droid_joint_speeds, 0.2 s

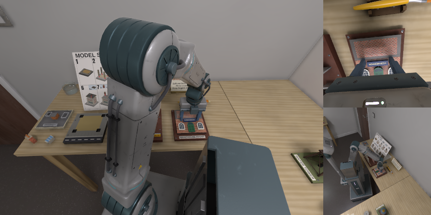R joints 107 13 -4 118 2 49 -37, -84 -385 40, 0 0 -100, -97 -26 0, 69. Torso joints 356. Base. Head -76 46. Camera -57 72 569, 17 -67 -72, -97 -24 0

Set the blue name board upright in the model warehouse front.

[0.00, -0.01, 0.00, 0.00, 0.00, 0.01, 0.00, 0.31, 0.000, 0.000, 0.000, 0.00, 0.00, 0.00]
